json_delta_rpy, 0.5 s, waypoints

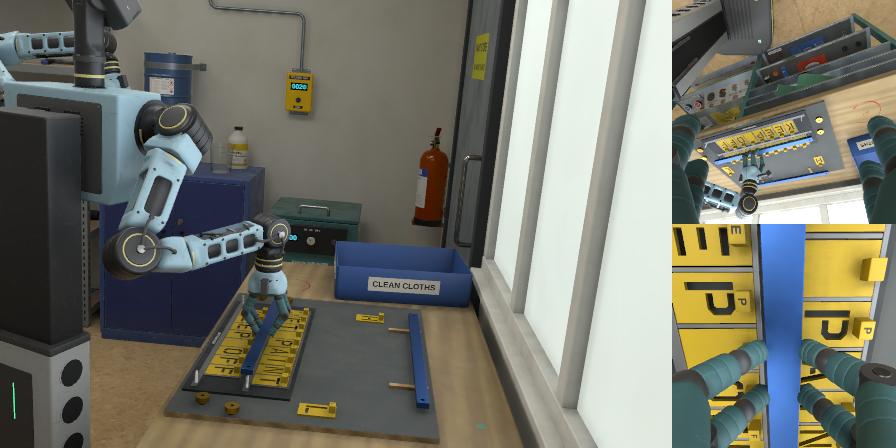R 172 -394 66, 0 -1 -100, 38 -92 1, 17, tips 19 -17 130, 19 17 131, -19 16 130, -19 -17 130. L 301 140 445, -1 -34 -94, 100 0 -1, 112, tips 19 66 131, 19 -66 131, -19 -66 131, -19 66 131. Base. Camera -1061 -1124 652, 88 41 -23, 44 -90 7

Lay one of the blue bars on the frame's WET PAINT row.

{"right": {"position": {"x": -0.7, "y": 0.1, "z": -7.6}, "rotation": {"roll": 0.5, "pitch": 0.2, "yaw": -0.5}, "grip": 0.02, "thumb": {"thumb_x": 0.0, "thumb_y": 23.2, "thumb_z": -11.5}, "index": {"index_x": 0.0, "index_y": -36.0, "index_z": -22.0}, "middle": {"middle_x": 0.0, "middle_y": -32.7, "middle_z": -19.0}, "ring": {"ring_x": 0.0, "ring_y": 33.1, "ring_z": -18.8}}, "left": {"position": {"x": -0.2, "y": 0.4, "z": 0.0}}, "base": {"forward": -0.5, "left": -0.2, "turn_left": 0.0}}
